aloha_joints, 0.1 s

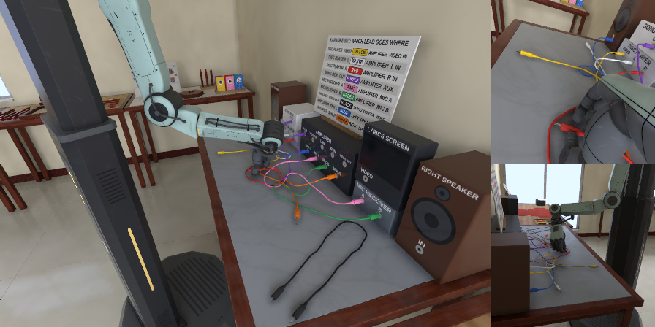R joints 50 1 79 38 -92 -80, 374 -145 802, -17 24 -95, 83 56 -1, 9, tips 22 36 129, 23 77 131, 8 52 89, -14 49 80. Torso joints 803. Base. Camera -220 -746 1310, 59 65 -49, 71 -70 -6
[0.866, 0.017, 1.383, 0.667, -1.611, -1.405, 0.08, 0.022, 0.036, 0.129, 0.023, 0.077, 0.131, 0.008, 0.052, 0.089, -0.014, 0.049, 0.080, 0.803, 0.000, 0.000, 0.000]

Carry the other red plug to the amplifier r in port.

[0.866, 0.021, 1.360, 0.667, -1.594, -1.418, 0.08, 0.022, 0.036, 0.129, 0.023, 0.076, 0.131, 0.007, 0.052, 0.089, -0.014, 0.049, 0.080, 0.803, 0.000, 0.000, 0.000]
